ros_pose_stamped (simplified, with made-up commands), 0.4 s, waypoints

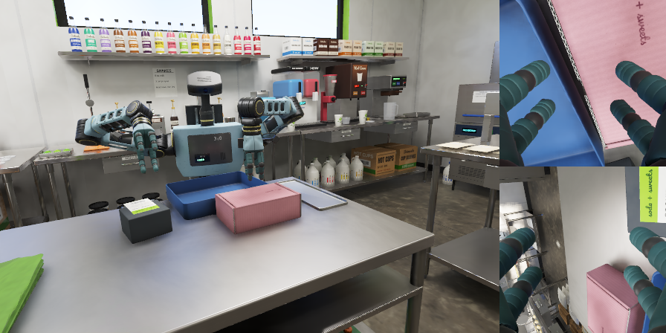R 542 -225 218, 80 15 -58, -57 -11 -81, 73, tips 19 -45 131, 19 44 131, -19 45 131, -19 -45 131. L 514 105 131, -1 0 -100, 100 -10 -1, 50, tips 19 33 131, 19 -33 131, -19 -32 131, -19 33 131. Base. Camera 1450 -117 390, -95 21 -24, 23 97 -5
right_pose: {position: {x: 0.5418, y: -0.2254, z: 0.2182}, orientation: {x: -0.683, y: 0.569, z: -0.294, w: 0.351}}
right_gripper: {position: 0.0731}
right_thumb: {thumb_x: 0.0185, thumb_y: -0.0448, thumb_z: 0.1313}
right_index: {index_x: 0.0186, index_y: 0.0445, index_z: 0.1311}
right_middle: {middle_x: -0.0186, middle_y: 0.0449, middle_z: 0.1313}
right_ring: {ring_x: -0.0186, ring_y: -0.0446, ring_z: 0.1310}
left_pose: {position: {x: 0.5137, y: 0.1047, z: 0.1307}, orientation: {x: -0.741, y: -0.672, z: 0.002, w: 0.004}}
left_gripper: {position: 0.0505}
left_thumb: {thumb_x: 0.0188, thumb_y: 0.0332, thumb_z: 0.1313}
left_index: {index_x: 0.0186, index_y: -0.0334, index_z: 0.1313}
left_middle: {middle_x: -0.0186, middle_y: -0.0323, middle_z: 0.1314}
left_ring: {ring_x: -0.0186, ring_y: 0.0327, ring_z: 0.1313}
base: {forward: 0.0000, left: 0.0000, turn_left: 0.000}

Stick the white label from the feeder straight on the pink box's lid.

right_pose: {position: {x: 0.5386, y: -0.2237, z: 0.2204}, orientation: {x: -0.683, y: 0.568, z: -0.295, w: 0.351}}
right_gripper: {position: 0.0733}
right_thumb: {thumb_x: 0.0185, thumb_y: -0.0450, thumb_z: 0.1313}
right_index: {index_x: 0.0186, index_y: 0.0448, index_z: 0.1311}
right_middle: {middle_x: -0.0186, middle_y: 0.0452, middle_z: 0.1313}
left_pose: {position: {x: 0.5109, y: 0.1063, z: 0.1323}, orientation: {x: -0.741, y: -0.672, z: 0.002, w: 0.002}}
left_gripper: {position: 0.0509}
left_thumb: {thumb_x: 0.0188, thumb_y: 0.0335, thumb_z: 0.1317}
left_index: {index_x: 0.0186, index_y: -0.0334, index_z: 0.1314}
left_middle: {middle_x: -0.0186, middle_y: -0.0327, middle_z: 0.1314}
left_ring: {ring_x: -0.0186, ring_y: 0.0326, ring_z: 0.1314}
